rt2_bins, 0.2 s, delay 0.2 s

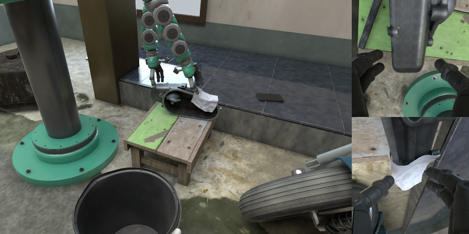R 652 249 382, 40 25 -88, -3 96 26, 50, tips 0 -34 146, 12 33 147, -12 33 147. L 426 271 358, 17 -6 -98, 2 -100 6, 81, tips 0 48 145, 12 -50 147, -12 -50 147. Camera 826 -808 903, -22 80 -55, 96 28 3

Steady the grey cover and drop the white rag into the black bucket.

0 128 128 124 128 128 128 153 128 128 128 128 128 128 128 128 128 128 128 119 128 128 128 140 128 127 128 128 134 128 128 134 128
